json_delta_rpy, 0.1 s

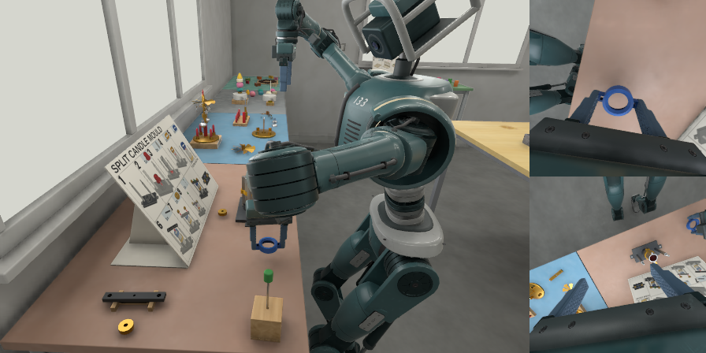R 329 -179 392, -1 0 -100, 0 100 0, 110. L 315 190 51, 0 1 -100, 96 28 0, 64. Base. Camera 216 826 558, 15 -89 -44, -98 -18 2

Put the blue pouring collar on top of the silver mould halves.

{"left": {"position": {"x": 1.2, "y": -1.0, "z": 5.3}, "grip": 0.52}}
